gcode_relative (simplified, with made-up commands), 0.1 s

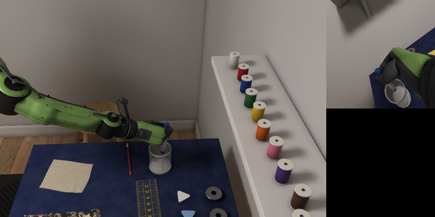R 437 -718 196, 86 17 -48, 14 -99 -10, 5, tips 15 31 124, 16 58 125, 7 45 63, -10 43 56. Camera -244 -1318 980, 59 53 -61, 67 -74 0

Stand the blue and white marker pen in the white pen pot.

G91 G1 X0.6 Y-0.5 Z-12.4 A-0.1 B0.5 C-2.5 S0.0
